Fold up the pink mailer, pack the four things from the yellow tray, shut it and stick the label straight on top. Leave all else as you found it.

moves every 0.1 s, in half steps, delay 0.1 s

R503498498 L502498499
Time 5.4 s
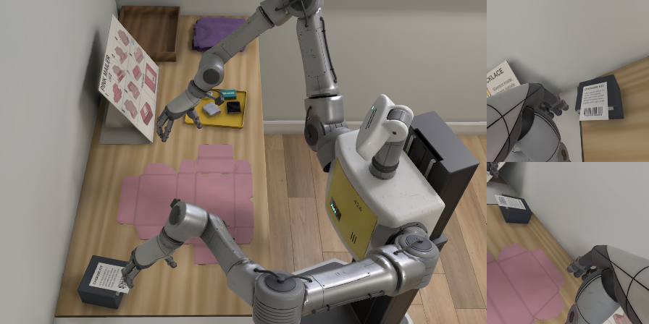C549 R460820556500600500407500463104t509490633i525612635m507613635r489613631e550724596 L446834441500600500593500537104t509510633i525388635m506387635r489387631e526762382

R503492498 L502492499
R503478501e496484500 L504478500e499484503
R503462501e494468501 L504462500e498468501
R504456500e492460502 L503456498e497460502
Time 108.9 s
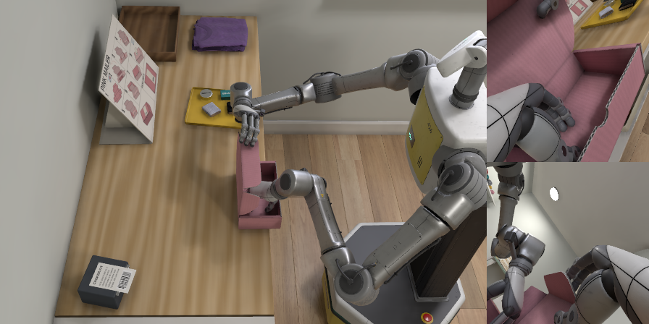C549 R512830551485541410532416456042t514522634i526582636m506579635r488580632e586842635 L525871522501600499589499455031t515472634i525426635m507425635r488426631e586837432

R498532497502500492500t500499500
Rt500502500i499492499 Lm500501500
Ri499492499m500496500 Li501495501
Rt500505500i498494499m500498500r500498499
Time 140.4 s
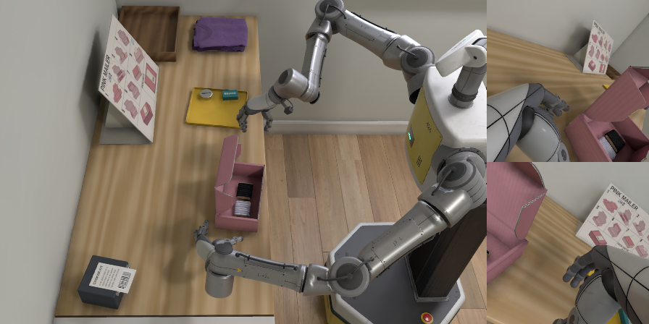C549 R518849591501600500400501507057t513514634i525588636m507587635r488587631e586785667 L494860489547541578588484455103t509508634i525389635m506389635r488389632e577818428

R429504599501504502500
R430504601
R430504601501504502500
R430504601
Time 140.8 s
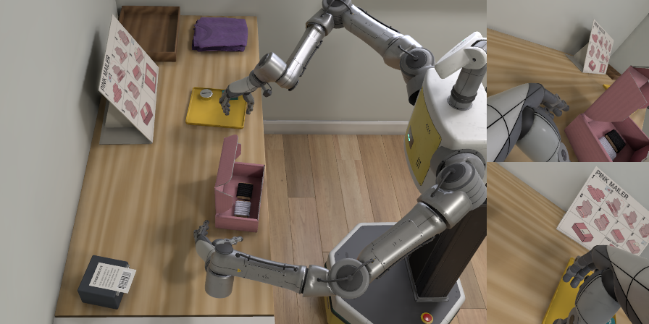C549 R503850614501600500400501509057t513514634i525588636m507587635r488587631e592782672 L494860489547541578588484455103t509508634i525389635m506389635r488389632e577819427

R430504601501504502500e494496494
R429506599
R431504598501504502500
R437514592
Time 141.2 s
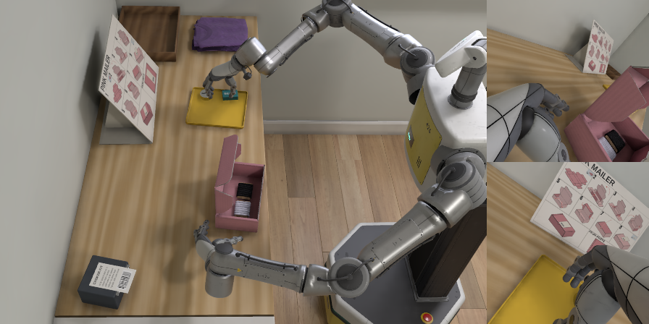C549 R487852636501600500401501511057t513514634i525588636m507587635r488587631e592781672 L494860489547541578588484455103t509508634i525389635m506389635r488389632e577818428

R445524583
R461540566501502502500
R477554547
R490542525
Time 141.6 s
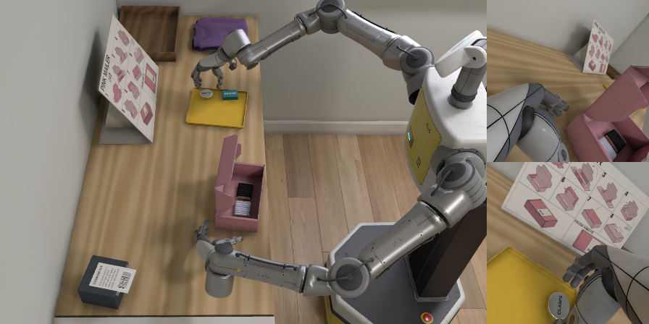C549 R476859653501600499401501513057t513514634i525588636m507587635r488587631e587785668 L494860489547541578588484455103t509508634i525389635m506389635r488389632e578818427

R498518508
hold
hold
hold
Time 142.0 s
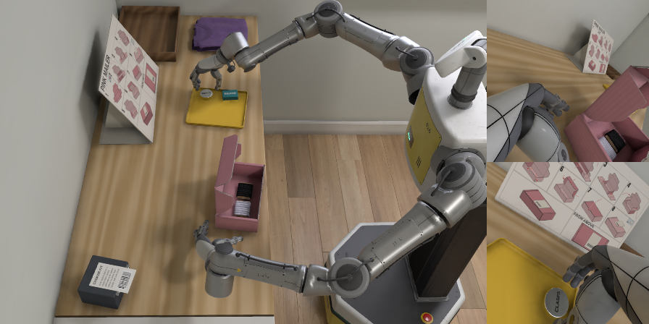C549 R475863656500600500401500513057t513514634i525588636m507587635r488587631e586789667 L494860489547541578588484455103t509508634i525389635m506389635r488389632e578818427

hold
R502498496
R503498493
hold
hold
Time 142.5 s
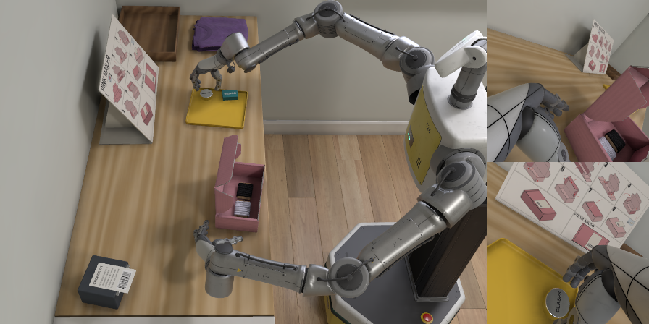C549 R475863655500600500401500513057t513514634i525588636m507587635r488587631e586789667 L494860489547541578588484455103t509508634i525389635m506389635r488389632e578818427

hold
R498520497t500498500i499502500m499503500r500503500e484510486
R497538495
R498534497
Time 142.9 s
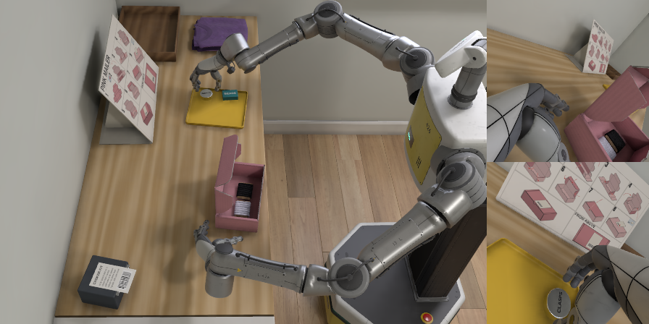C549 R475865655500600500401500513058t513514634i525588636m507588635r488588631e585789666 L494860489547541578588484455103t509508634i525389635m506389635r488389632e578819427

R502520499i500501500m500501500
R503508498
hold
hold
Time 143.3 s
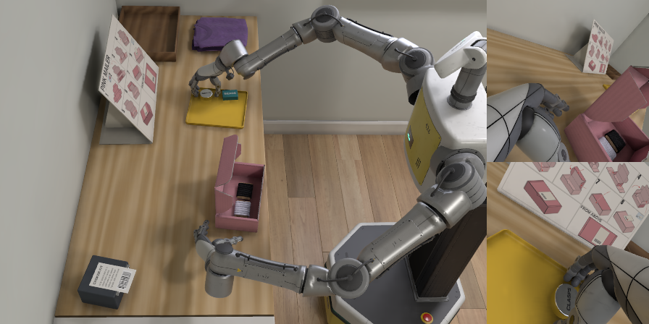C549 R474871655501600500401501513062t512512634i525590636m506590635r488590631e584792665 L494860489547541578588484455103t509508634i525389635m506389635r488389632e578819427

hold
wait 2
R503496501
hold
hold
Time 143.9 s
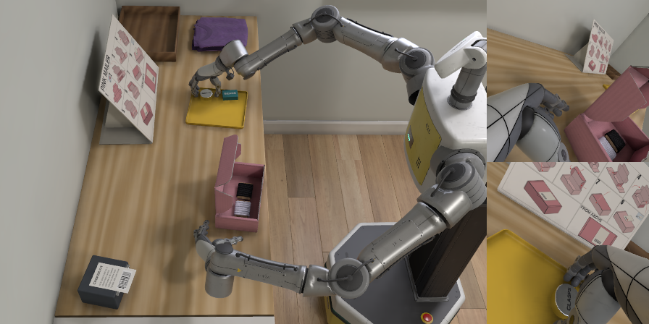C549 R474870655500600500401500513062t512512634i525590636m506590635r488590631e584792665 L494860489547541578588484455103t509508634i525389635m506389635r488389632e578819427

hold
Rt501504500i500497500m500497500r500496500
Rt501508501i500493500m500493500r500493500
Rt502511501i500490500m500490500r500490500
Rt502511500i500489500m500489500r500489500
Rt500500499i500499500m501500500r500495500
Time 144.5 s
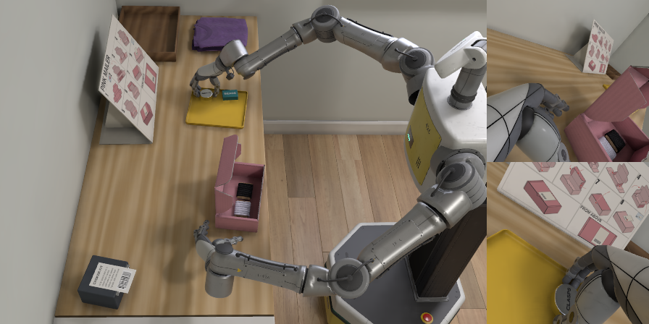C549 R474870655500600500401500513046t514520634i525582636m506582635r488582631e584792665 L494860489547541578588484455103t509508634i525389635m506389635r488389632e578819427

Rt500503499i500499499m500500499r500498500
Rt500508498i500498499m500499499
Rt500510499i500495499
R503484498t500509499m500497500
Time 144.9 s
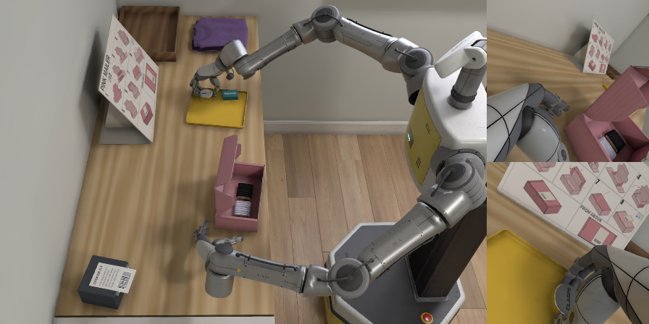C549 R474870655500600500401500513044t514521633i525581635m506583635r488578631e584792665 L494860489547541578588484455103t509508634i525389635m506389635r488389632e578819427

R504464500t500510499i499493499m500495499r500498500
R503448501t500509499m500494499r500497500
R502444499t500510498
R502456499t500511498
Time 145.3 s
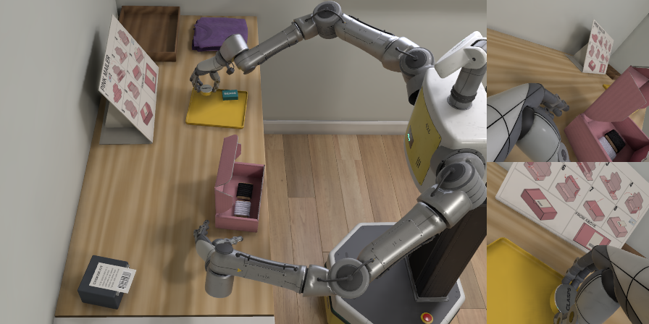C549 R474863655500600500401500513043t514522634i525580635m506582635r488576631e585789666 L494860489547541578588484455103t509508634i525389635m506389635r488389632e578819427

Rt500511498
Rt500511498
R503498498t500511498
Rt500511498
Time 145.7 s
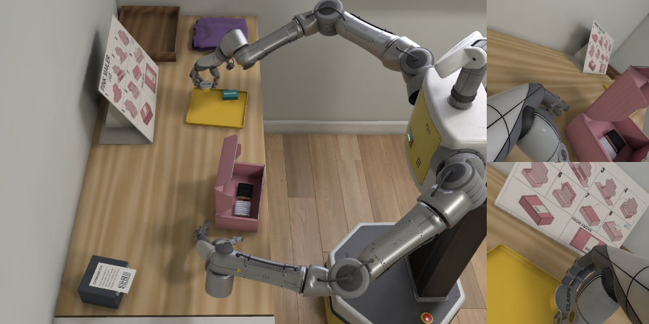C549 R474859655500600500401500513043t514522634i525579635m506582635r488575631e585786667 L494860489547541578588484455103t509508634i525389635m506389635r488389632e578819427

Rt500511498
R510482482t500511498
R526454454t500511498
R546446425t500511498
R564466405500498500500t500511498e518476517
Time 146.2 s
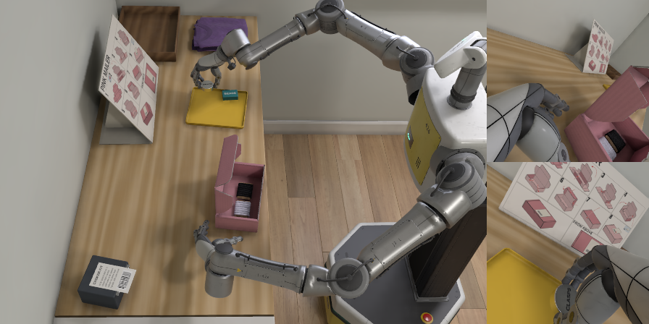C549 R476855651500600500401500513043t514522634i525579635m506582635r488575631e587784668 L494860489547541578588484455103t509508634i525389635m506389635r488389632e578819427

R573486397500496500500t500511498
R576494395t500511498
R575496393499496498500t500511498
R576494395t500511498
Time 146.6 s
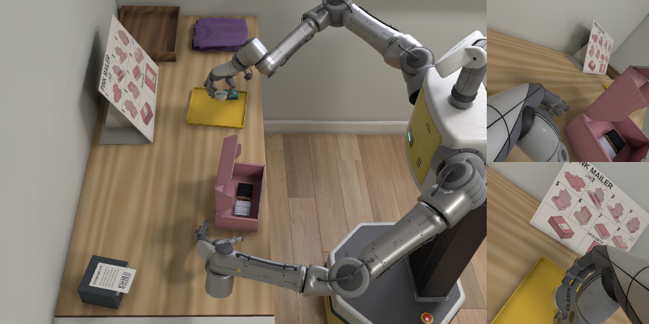C549 R491850630499600501401499512043t514522634i525579635m506582635r488575631e592781672 L494860489547541578588484455103t509508634i525389635m506389635r488389632e577818427

R576492395499496498500t500511498e487504494
R575492393499496498500t500511498e479504485
R577494392499496498500t500511498
R577494392t500511498
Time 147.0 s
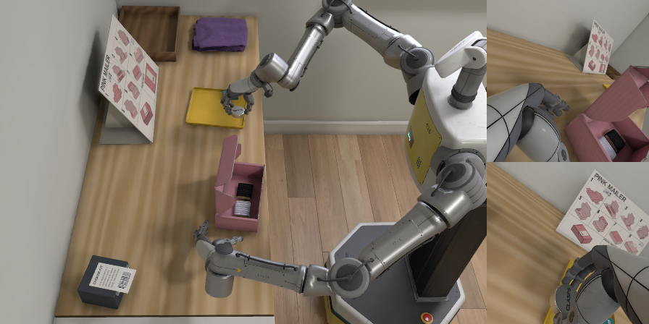C549 R507849607499600501400499509043t514522634i525579635m506582635r488575631e591782671 L494860489547541578588484455103t509508634i525389635m506389635r488389632e577818428

R573494392499496498500t500511498
R565494392t500511498e449522454
R562494390t500511498e437520440
R562494387t500511498e431526425
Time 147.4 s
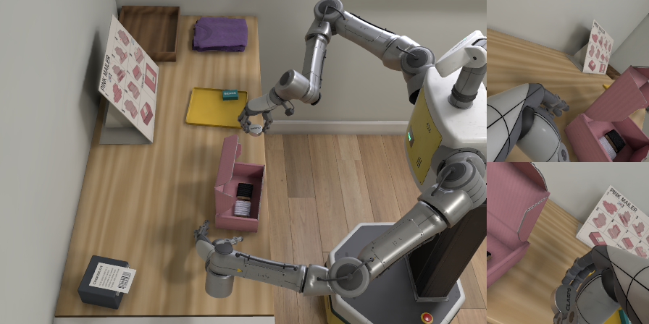C549 R522848584499600500400499507043t514522634i525579635m506582635r488575631e583786665 L494860489547541578588484455103t509508634i525389635m506389635r488389632e577818428

R550496383t500511498e427528411
R527496378t500511498e425522396
R504498376499502498500t500511498
R490498375499504498500t500511498i500494499
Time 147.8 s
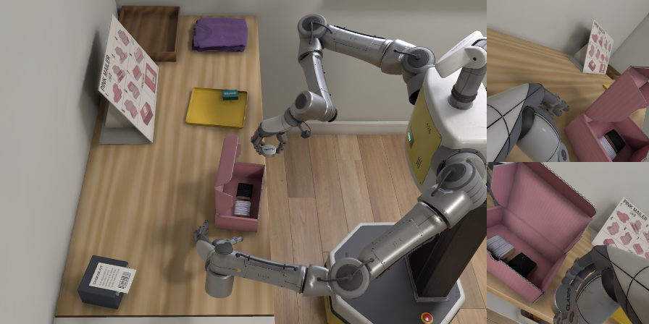C549 R532847559499600500400499507043t514522634i525579635m506582635r488575631e568791646 L494860489547541578588484455103t509508634i525389635m506389635r488389632e577818427

R482496375500506500500t500511498
R481498376500506500500t499511498e457508372
R466502394t499510498e471502391
R439510423499502503500t499510498e483502419
